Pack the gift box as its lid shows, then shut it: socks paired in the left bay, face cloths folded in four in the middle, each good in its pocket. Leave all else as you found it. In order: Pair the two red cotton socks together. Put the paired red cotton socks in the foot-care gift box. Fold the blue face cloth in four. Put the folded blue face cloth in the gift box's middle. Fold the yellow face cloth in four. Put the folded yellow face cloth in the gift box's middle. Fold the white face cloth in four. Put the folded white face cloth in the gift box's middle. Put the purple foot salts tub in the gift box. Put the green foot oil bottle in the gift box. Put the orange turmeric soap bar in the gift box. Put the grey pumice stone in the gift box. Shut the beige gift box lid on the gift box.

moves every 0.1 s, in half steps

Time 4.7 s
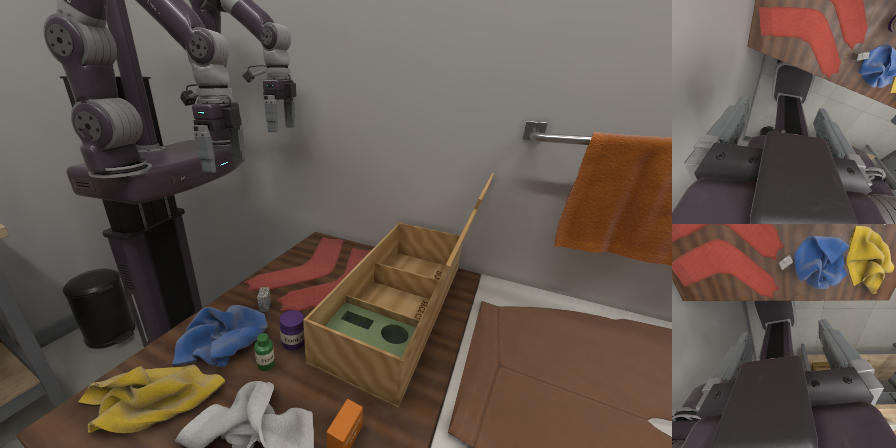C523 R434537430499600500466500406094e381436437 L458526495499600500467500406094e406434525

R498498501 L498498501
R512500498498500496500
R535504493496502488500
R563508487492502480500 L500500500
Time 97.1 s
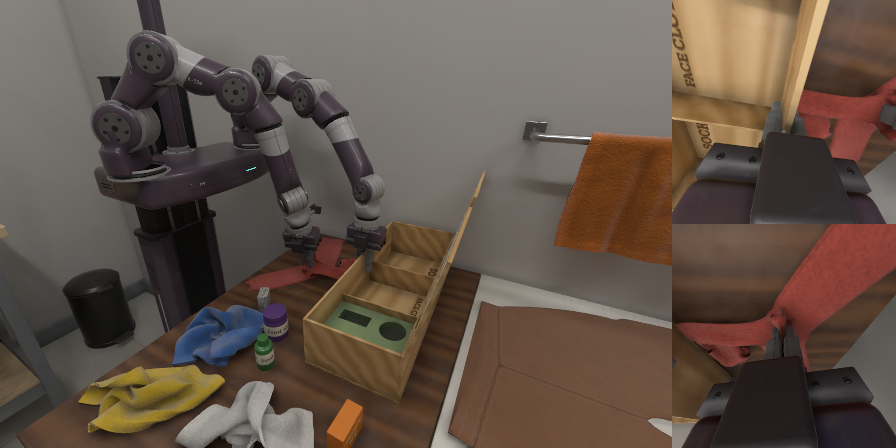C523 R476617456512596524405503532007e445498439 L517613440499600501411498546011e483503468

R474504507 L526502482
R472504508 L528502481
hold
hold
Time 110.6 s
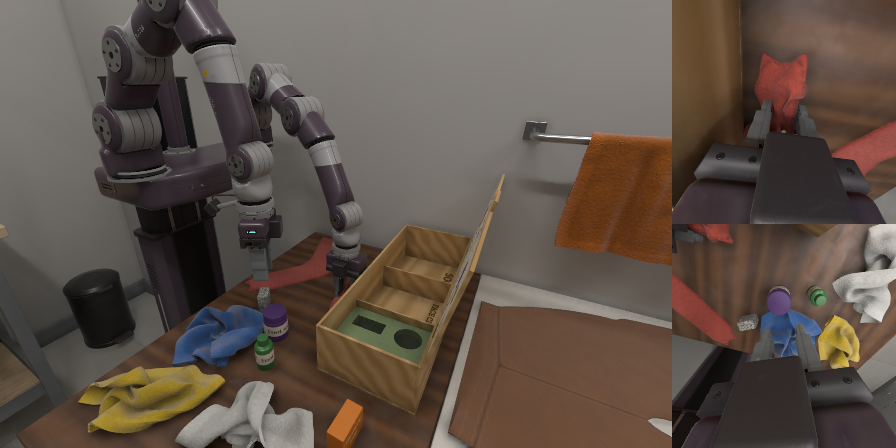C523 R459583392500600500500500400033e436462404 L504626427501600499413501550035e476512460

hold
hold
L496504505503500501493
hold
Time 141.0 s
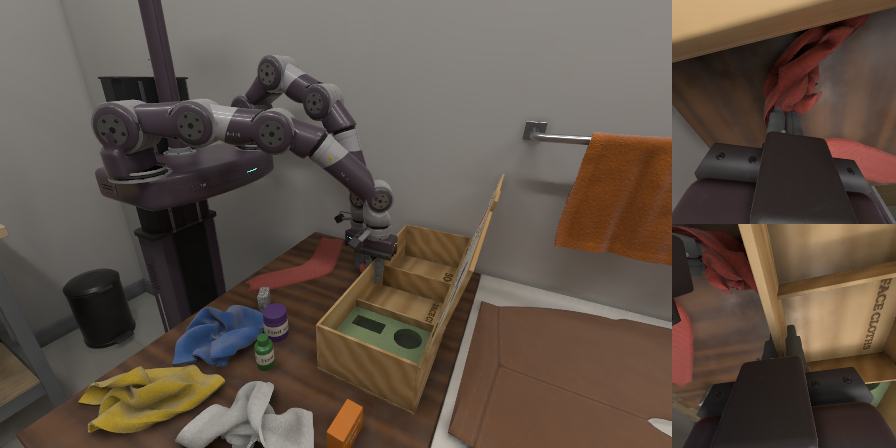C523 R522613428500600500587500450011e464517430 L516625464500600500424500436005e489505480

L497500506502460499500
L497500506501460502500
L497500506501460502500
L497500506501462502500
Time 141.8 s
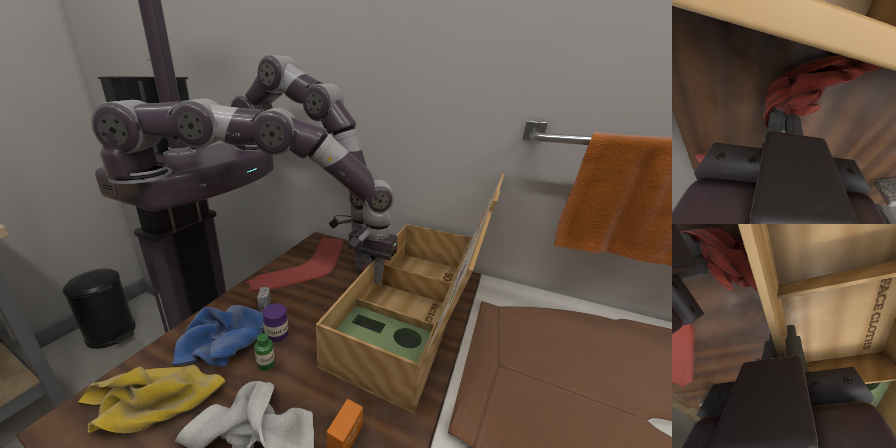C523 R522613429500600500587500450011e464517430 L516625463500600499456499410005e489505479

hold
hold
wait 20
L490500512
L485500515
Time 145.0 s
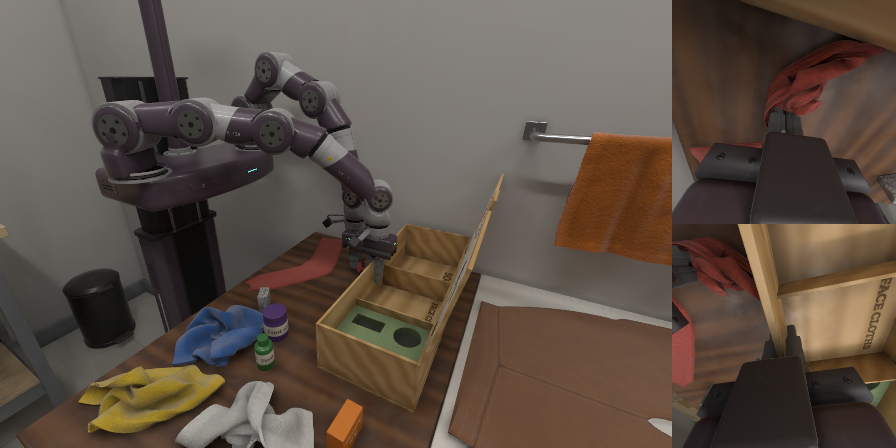C523 R522613429499600500587500450011e464517430 L511625464501600499456499410005e486504480

hold
L486502516
L482502518
L481502519
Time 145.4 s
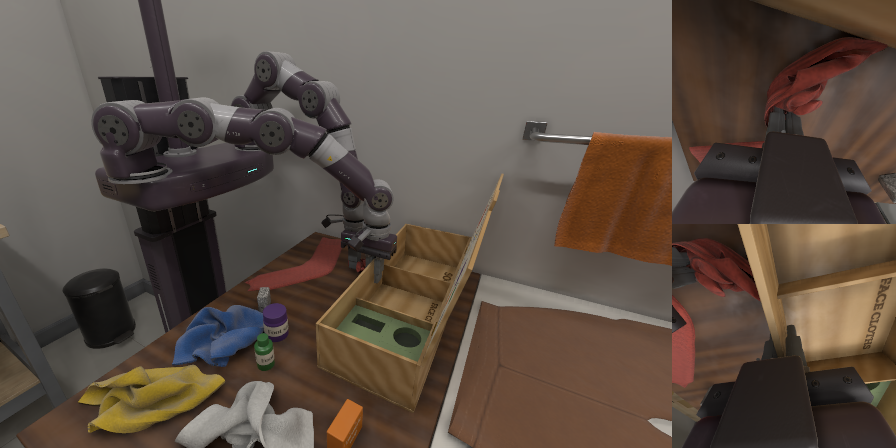C523 R522613429499600500587500450011e464517430 L511625465501600499456499410005e486504480

L481500519
L480502522
L480502522
hold
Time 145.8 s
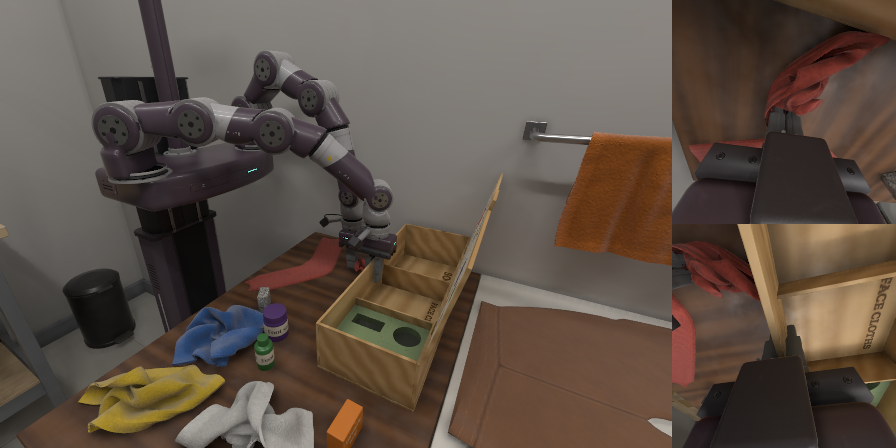C523 R522613429499600500587501450011e464517430 L509625465501600498456499410005e485503480

L484502517
hold
hold
L483502520
L480502522
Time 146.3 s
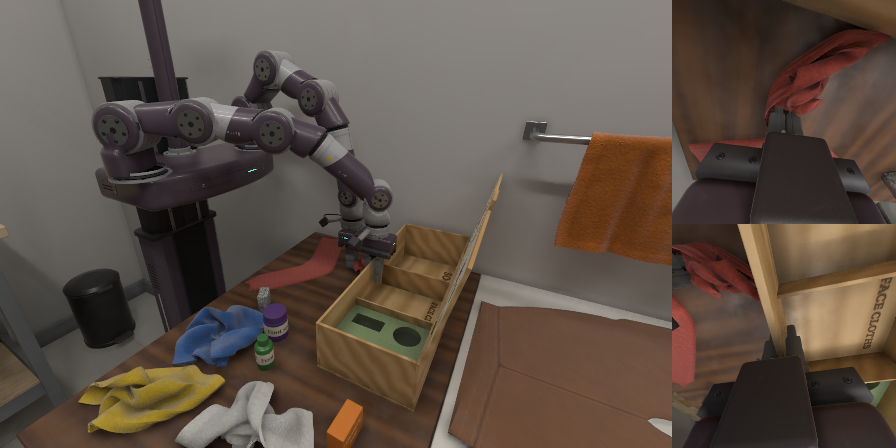C523 R522613429499600500587501450011e464517430 L509625466501600498456499410005e485503480

L476502524
L476502524
L476502524
L475502525
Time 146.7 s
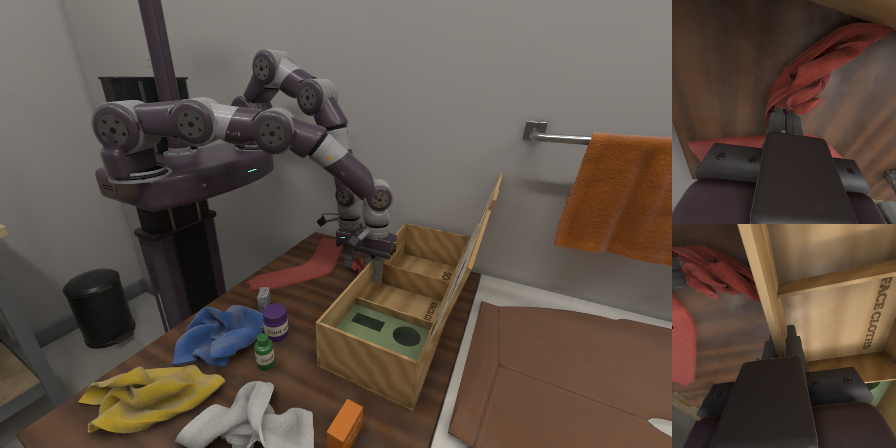C523 R521613430499600500587501450011e464517431 L507625466502600498455499410005e485502480

hold
hold
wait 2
L478504523
L475504525
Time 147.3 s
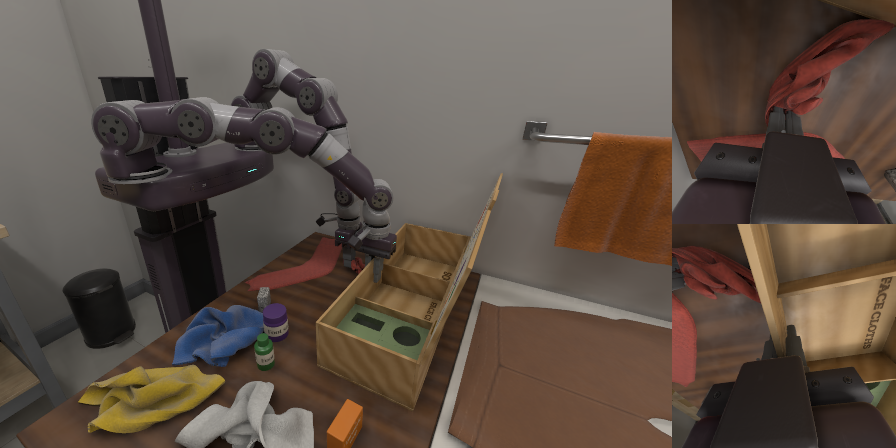C523 R521613430499600500587501450011e464517431 L507625467502600498455499411005e484502480

L474504527
L472504528
L470504529
L472504528
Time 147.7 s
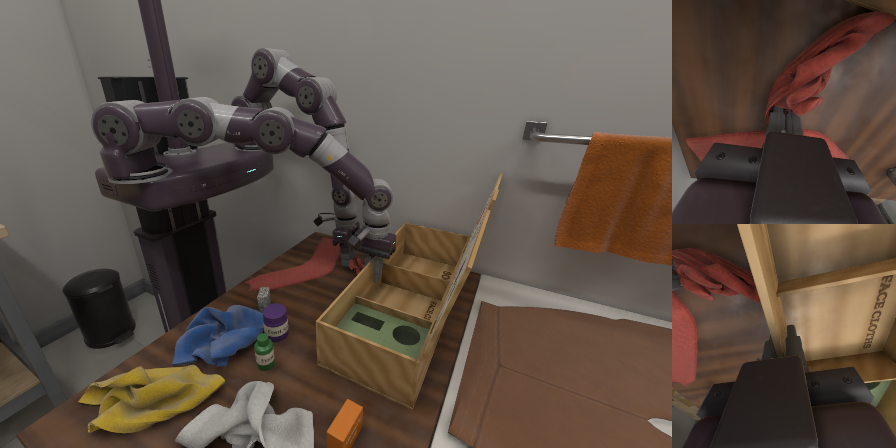C523 R521613430499600500587501450011e464517431 L505625467502600498455499411005e484501481

L475504526
L477504525
hold
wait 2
L475504526
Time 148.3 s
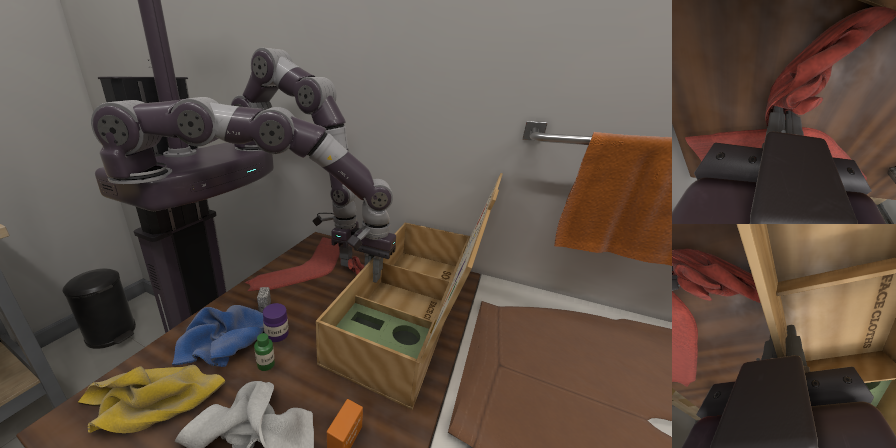C523 R521613430499600500587501450011e464517431 L504625468502600497455499411005e483501481

L472504528
L468504530
L467504531
L467504531
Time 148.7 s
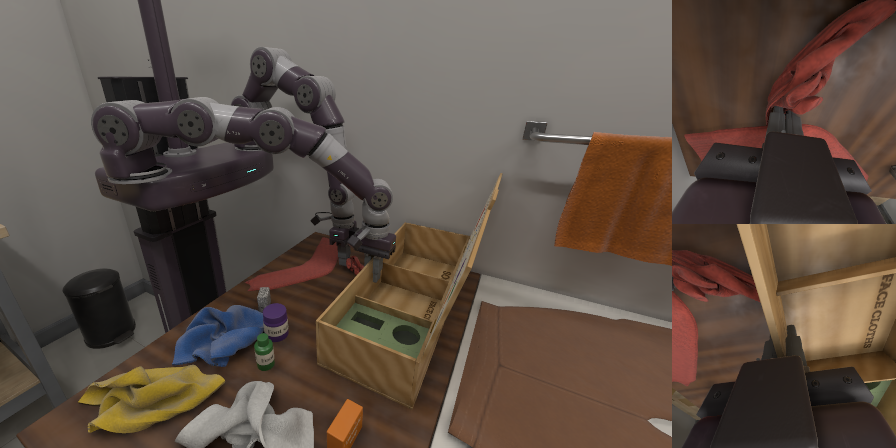C523 R521613430499600500587501450011e464517431 L503625469503600497455499411005e483501481

L467506531
L470506529
hold
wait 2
L472504528
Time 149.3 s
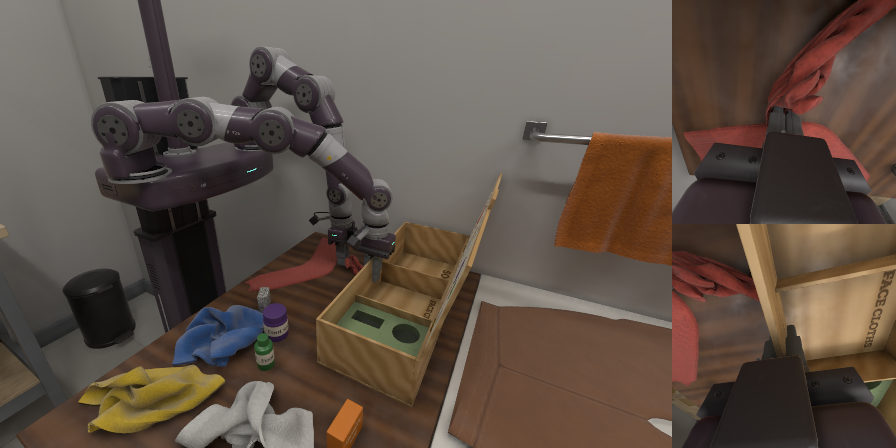C523 R521613430498600500587501450011e464516431 L502625469503600497455499411005e483500481

L468504530
L465506532
L463506533
L464506535
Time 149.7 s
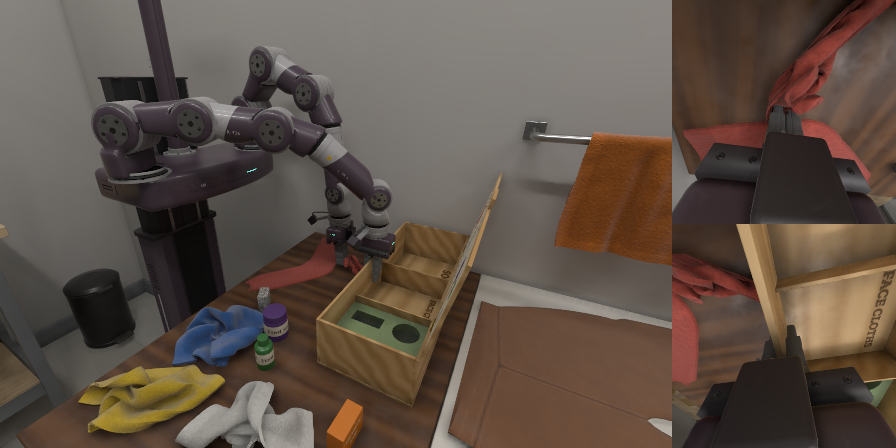C523 R521613430498600500587501450011e464516431 L501625469504600497455499411005e482500481

L462506536
hold
hold
R510498484
hold
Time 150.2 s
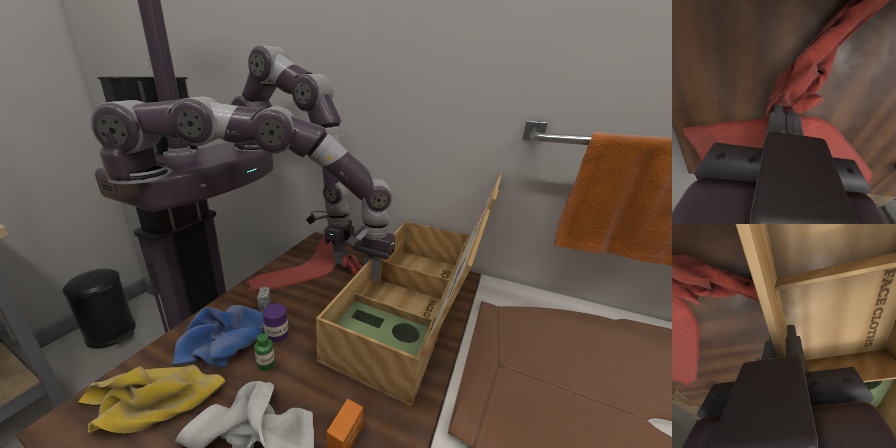C523 R520613430498600500587502450011e464516431 L500625470504600497455499411005e482499481

L469508536
L474508563
L478506586
L490502566
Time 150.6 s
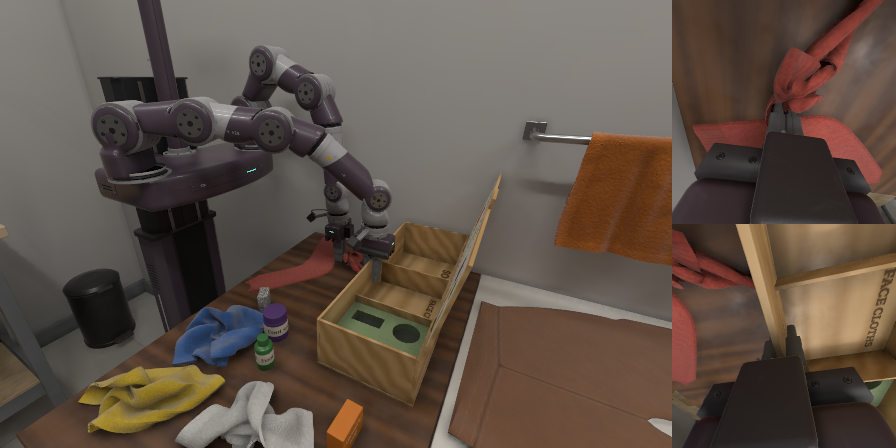C523 R520613430498600500587502450011e464516430 L500625477504600497456499410005e484499486

hold
hold
hold
hold
